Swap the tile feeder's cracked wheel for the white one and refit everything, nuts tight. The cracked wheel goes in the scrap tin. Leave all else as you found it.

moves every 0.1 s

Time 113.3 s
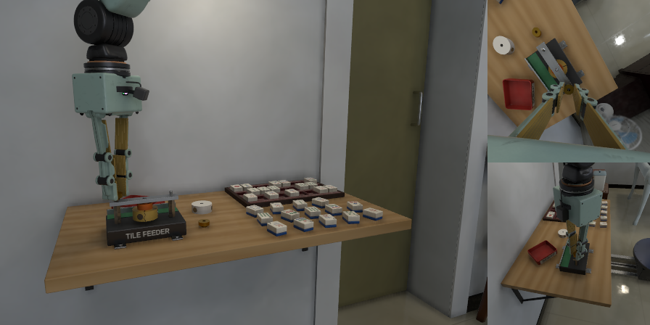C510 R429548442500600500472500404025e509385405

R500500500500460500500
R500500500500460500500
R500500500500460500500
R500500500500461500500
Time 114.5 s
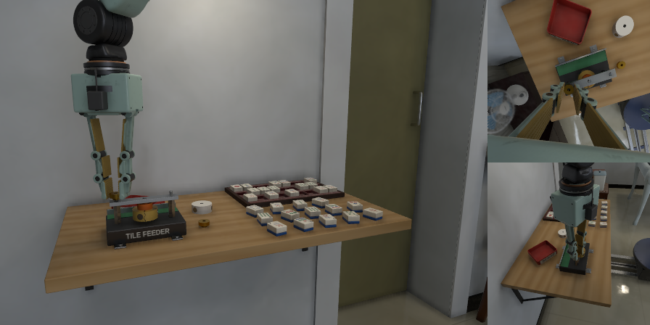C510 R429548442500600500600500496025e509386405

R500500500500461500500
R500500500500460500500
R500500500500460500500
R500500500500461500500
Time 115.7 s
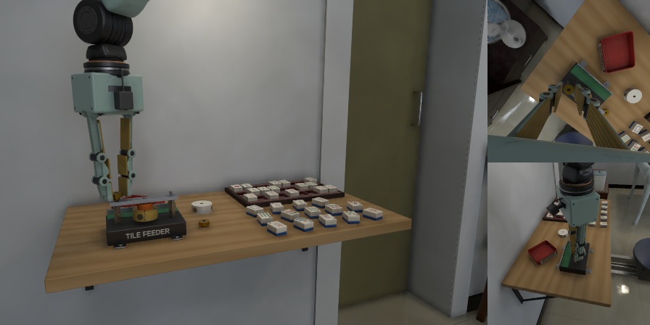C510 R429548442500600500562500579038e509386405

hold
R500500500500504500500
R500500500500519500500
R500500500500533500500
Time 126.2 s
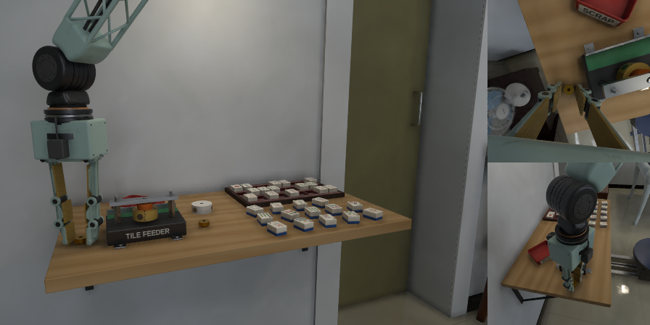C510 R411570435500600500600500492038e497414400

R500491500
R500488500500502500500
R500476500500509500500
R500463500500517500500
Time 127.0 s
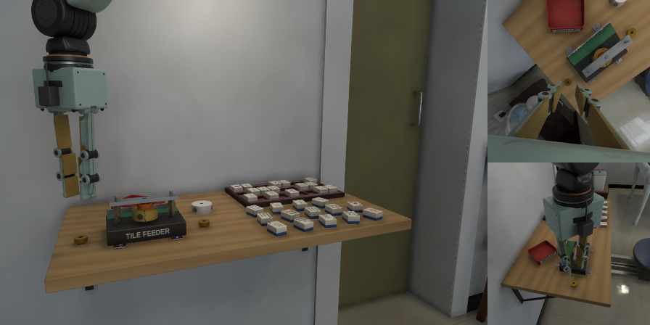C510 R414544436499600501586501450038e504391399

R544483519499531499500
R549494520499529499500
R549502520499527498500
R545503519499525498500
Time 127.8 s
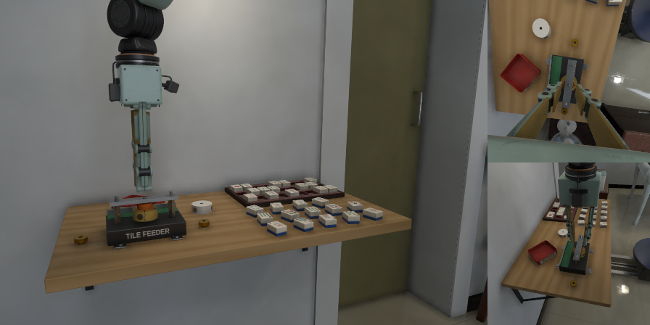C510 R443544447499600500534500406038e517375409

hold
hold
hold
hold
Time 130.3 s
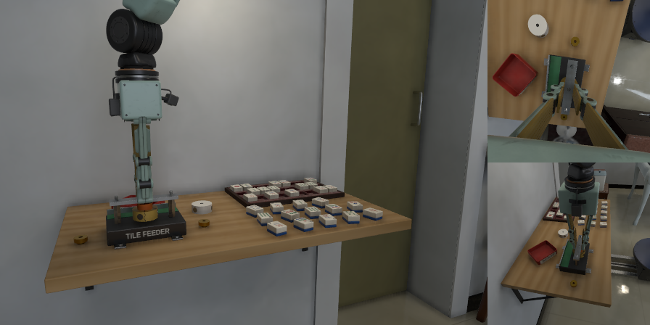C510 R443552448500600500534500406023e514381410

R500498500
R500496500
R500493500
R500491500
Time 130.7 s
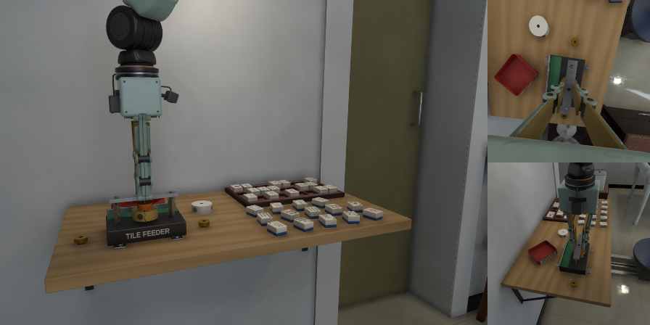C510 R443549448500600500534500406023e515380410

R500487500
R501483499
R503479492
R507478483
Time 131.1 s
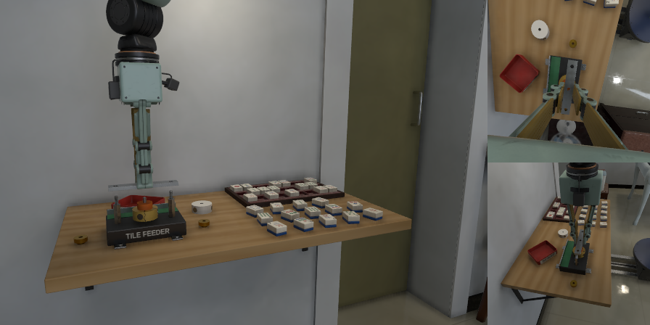C510 R444542445500600500534500406023e517374408

R512486470
R516495461
R517506457
R517513460
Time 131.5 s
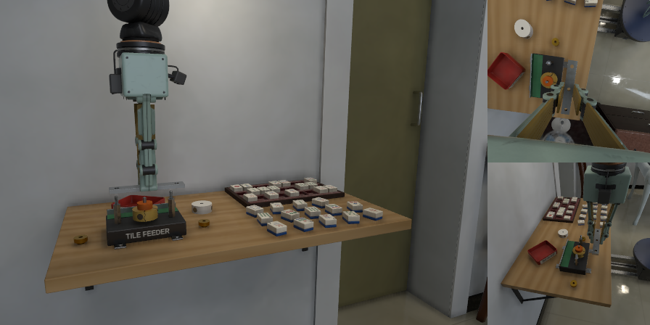C510 R450541429499600501534501406023e518365399

R511527473
R506540486
R502547495
R500545499
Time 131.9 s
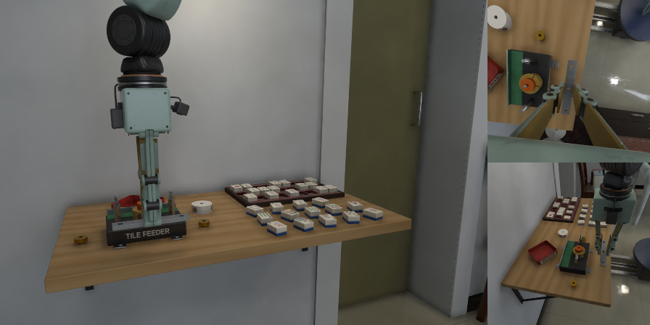C510 R453558423502600499534499406023e512373397

R500537500
R500529500
R500519500
R500512500
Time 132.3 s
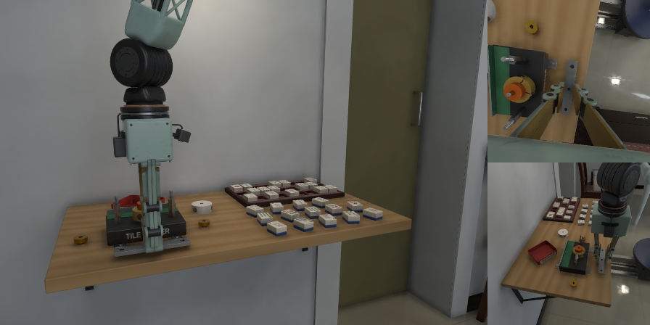C510 R452570423501600500534499406023e508383399

R500506500
R500504500
hold
R500501500
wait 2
R500501500500500500514
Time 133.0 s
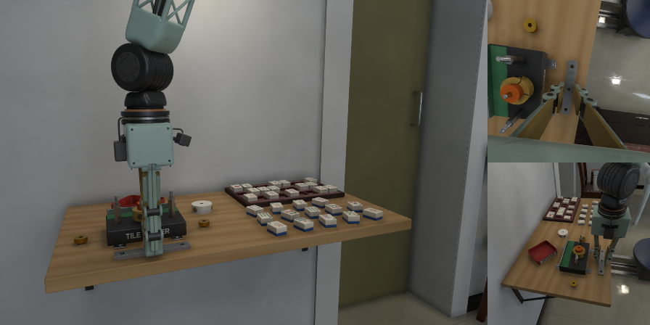C510 R452571423500600500534500406023e507385400

hold
hold
hold
hold
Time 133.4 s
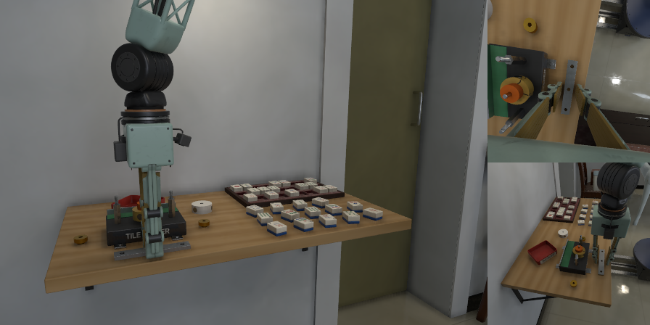C510 R452571423500600500535500406038e507385400

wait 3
R500499500
R500496500
R500493500
R500490500
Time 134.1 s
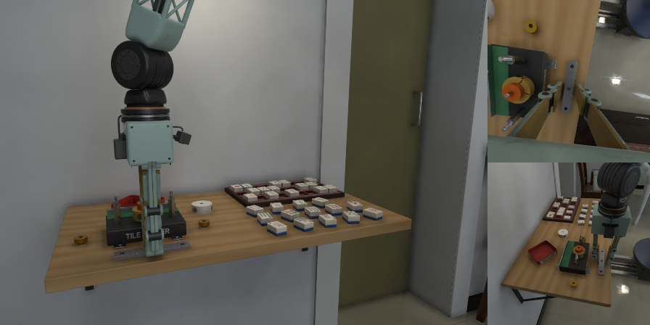C510 R452570423500600500535500406038e508384399

R500481500
R500469501
R499459503
R498456506500500500508
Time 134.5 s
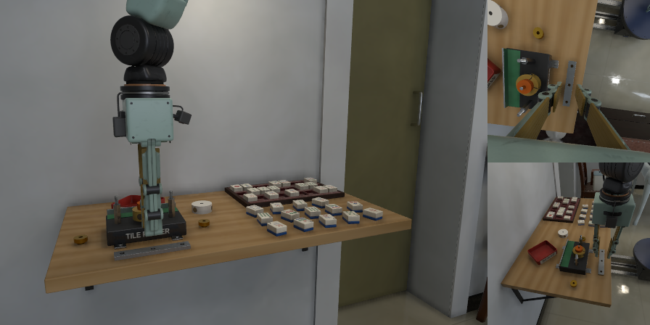C510 R452558423499600500535500406038e512374398

R495457513
R491460521
R487473531
R484485538
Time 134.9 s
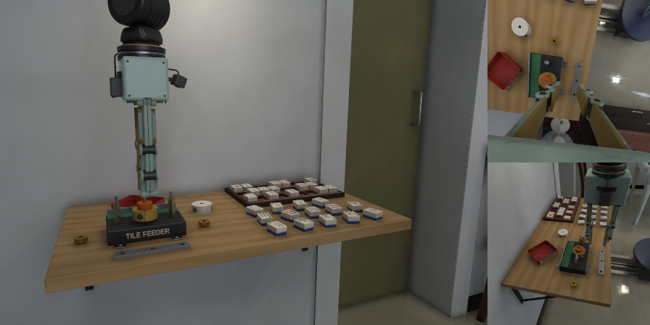C510 R449541432499600500535500406046e518366400

R484498540
R485505536
R490512525
R495516512
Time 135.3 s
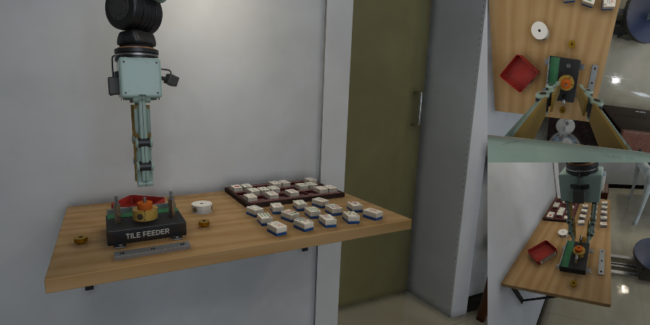C510 R444542447501600499534498406046e517374408

R498511504
hold
hold
hold
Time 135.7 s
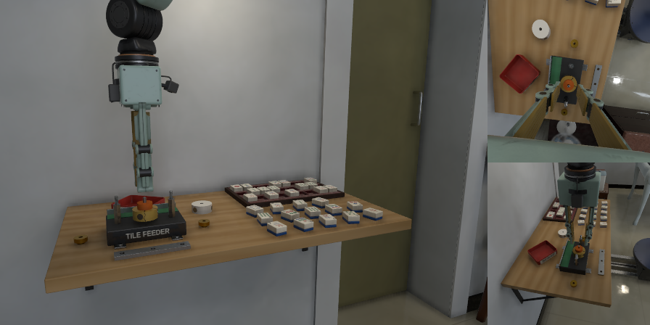C510 R443544447500600500535500406046e516376409

hold
hold
hold
R500514500
R500526500
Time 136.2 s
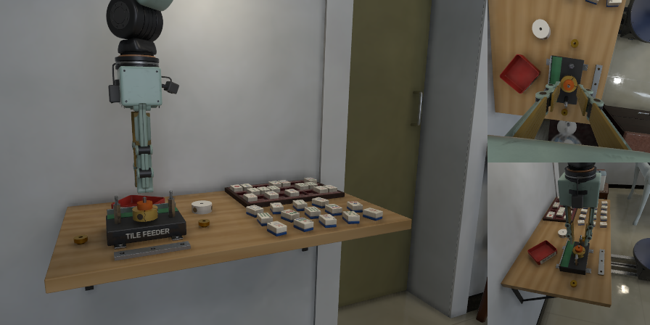C510 R443546447500600500535500406046e516377409

R499527501
R500516500
R500508500
R500505500
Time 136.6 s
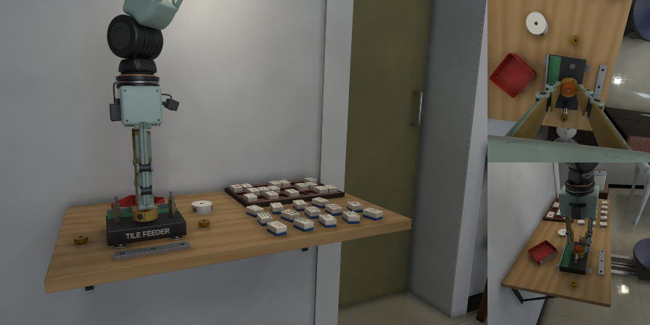C510 R443555448500600500535500406046e513383410

hold
hold
hold
R500500500500500500482
hold
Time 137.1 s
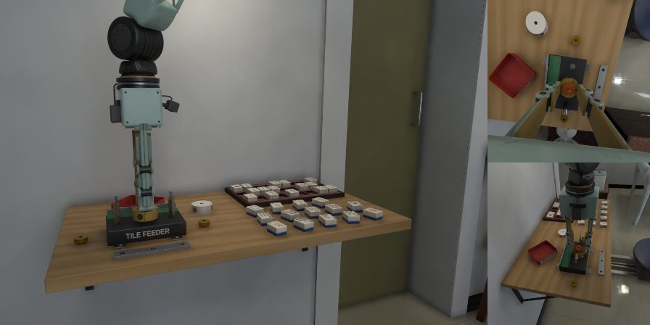C510 R443555448500600500535500406046e513383410

hold
hold
hold
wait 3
R500498500
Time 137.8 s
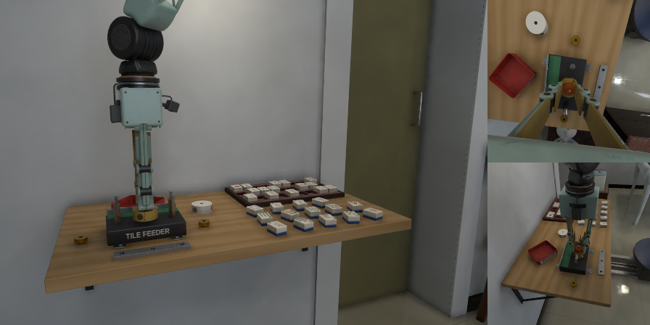C510 R443555448500600500535500406033e513383410

R500495500
R500491500
R500488500
R500483500
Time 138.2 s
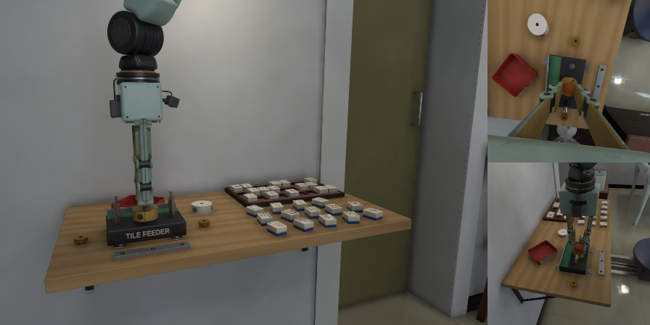C510 R443552448499600500535500406033e514380410

R499478499
R495472492
R489471483
R479480470
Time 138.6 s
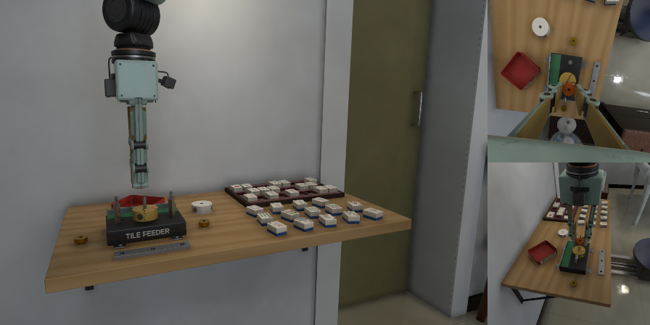C510 R441540444499600500534500406033e516373406

R471494460
R468501455500500499500
R469505455
R474519462
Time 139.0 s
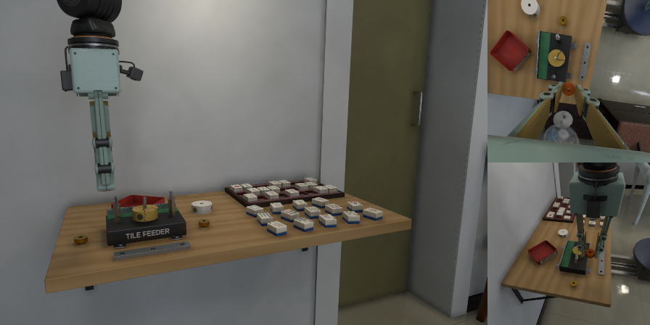C510 R427539426501600500534500406033e509377394

R481537473
R490549487
R497552496
R500547501
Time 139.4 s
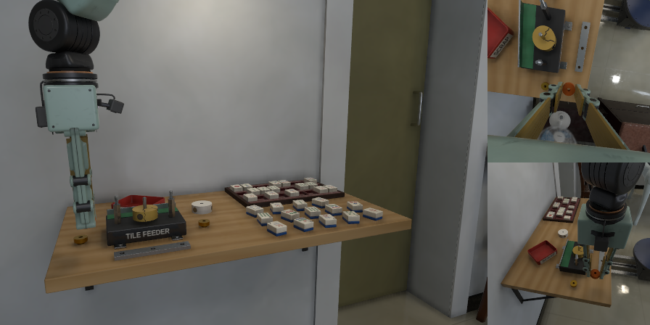C510 R422557419502600500534499406033e501391391

R501538502
R502524501
R501514501
R501507500
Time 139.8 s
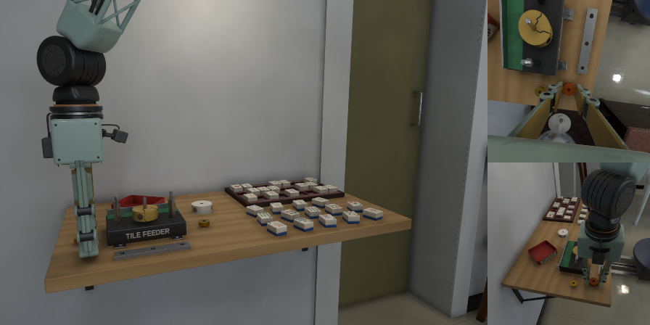C510 R422569419500600500534500406033e498399392

R500504500
R500503500
hold
hold
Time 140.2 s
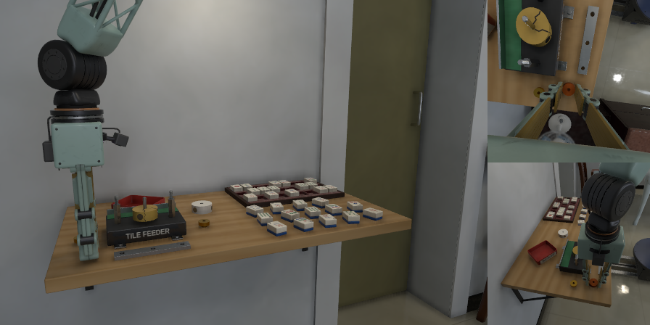C510 R422571419500600500534500406033e498400392

R500501500500500500513
hold
hold
hold
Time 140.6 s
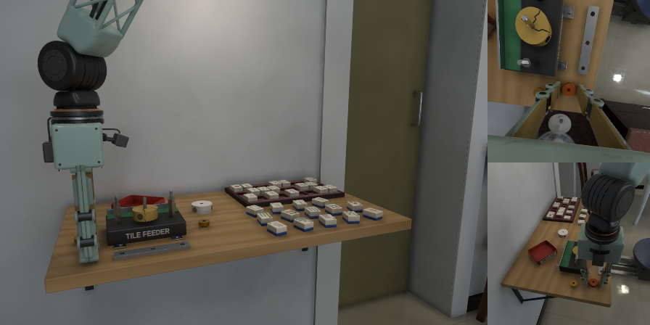C510 R422571419500600500534500406046e498400392

hold
hold
R500497500
R500494500
R500491500
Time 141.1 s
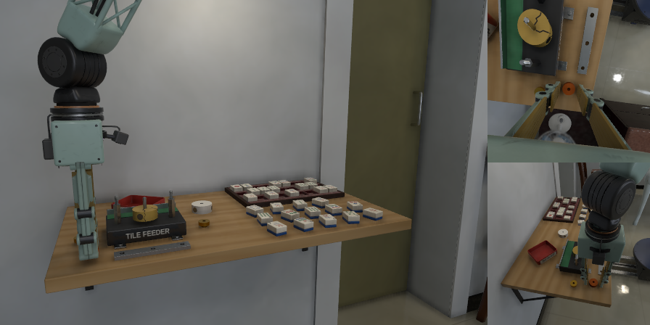C510 R422569419500600500534500406046e498399392

R500488500
R500476500
R500462500
R500451501
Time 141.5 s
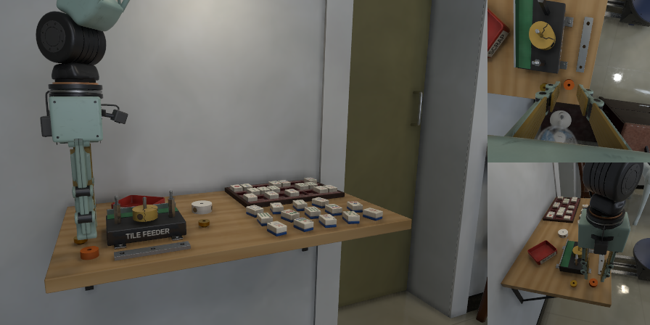C510 R422557419499600500534500406046e501391391

R503449504500500499522
R511457516
R520468529
R528485540
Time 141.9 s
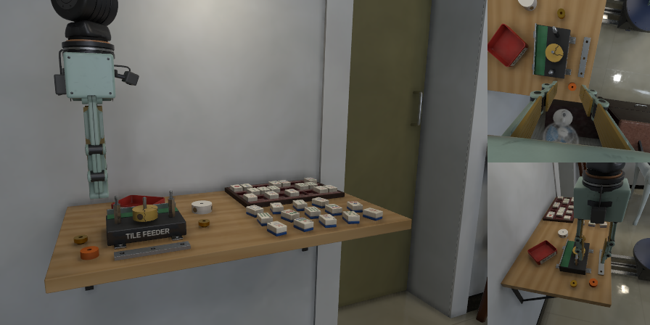C510 R428540428499600501534501406068e509377393

R531495545
R531501544
R528504541
R520510528
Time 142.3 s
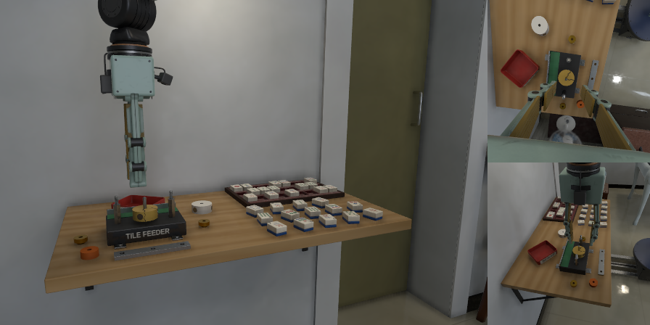C510 R441540446499600499534500406068e516373406

R510516515
R503513505
hold
hold
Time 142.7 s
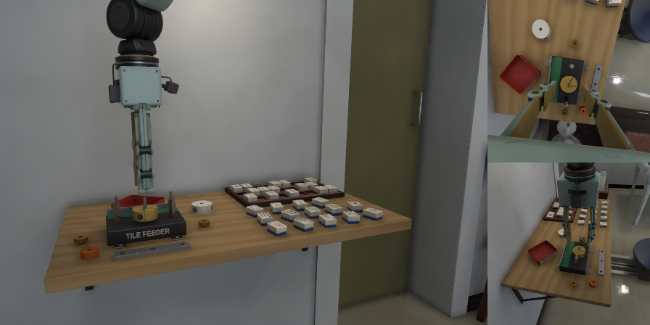C510 R443545448500600500534500406068e516376409

hold
hold
hold
hold
R500508500
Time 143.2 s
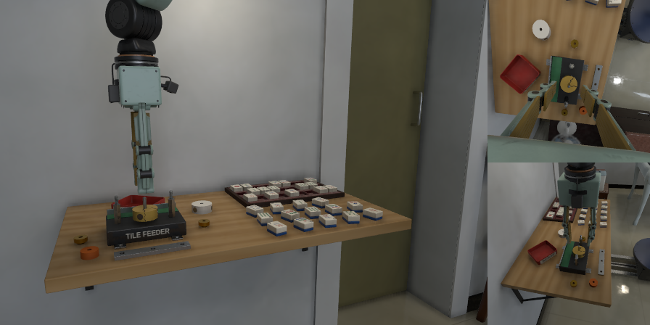C510 R443545448500600500534500406068e516376409

R500516500
R500523500
R500523500
R500521500
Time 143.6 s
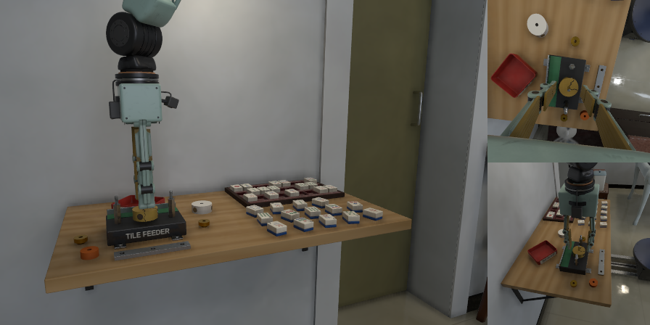C510 R443554448501600500534500406068e514382410

R500517500
R501511500
R500508500
R500504500
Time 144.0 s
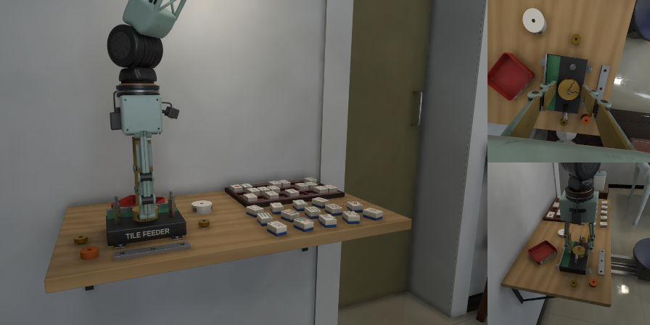C510 R443559448500600500534500406068e512386411

R500502500
hold
hold
R500500500500500500480
hold
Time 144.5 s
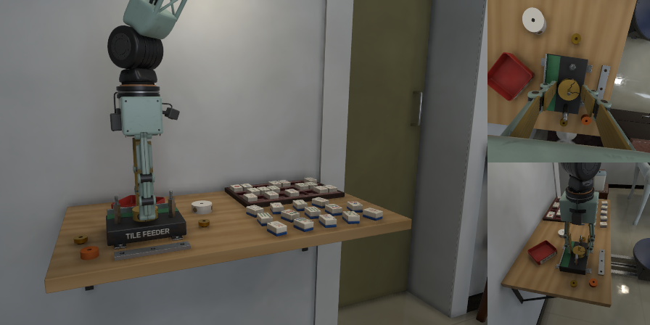C510 R443559448500600500534500406068e512386411

hold
hold
hold
hold
R500499500500500500492
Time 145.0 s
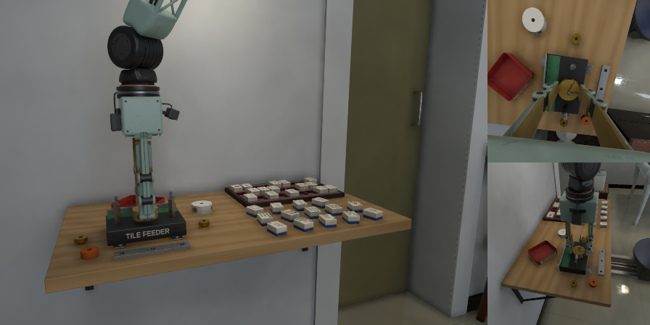C510 R443559448500600500534500406055e512386411

hold
hold
hold
R500498500
R500495500
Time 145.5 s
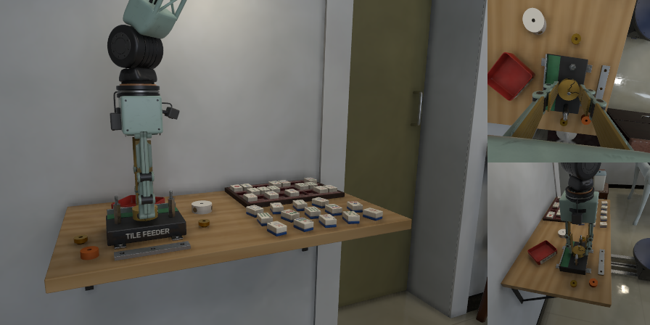C510 R443559448500600500534500406055e512386411

R500491500
R500487500
R500483500
R500479500
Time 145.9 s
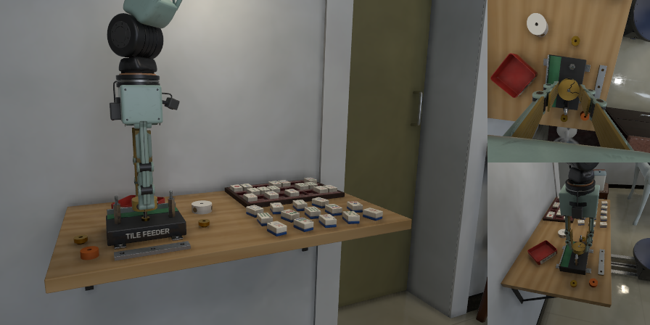C510 R443553448500600500534500406055e514382410

R500476500
R500476500500502500500
R499477502499513499500
R497478506499526499500
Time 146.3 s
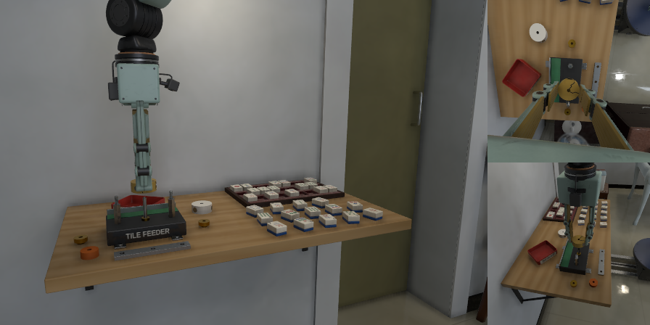C510 R443542448500600500521500402055e517375409

R494482514500534499500
R492488522500538500500
R489495529500539500500
R487501532500539501500
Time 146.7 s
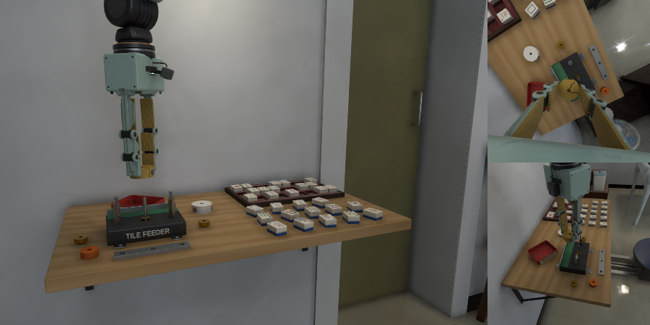C510 R439538459501600499465500406055e518377413

R486506533501540501500
R487509533501540501500
R487513532501539501500
R488516532502540501500
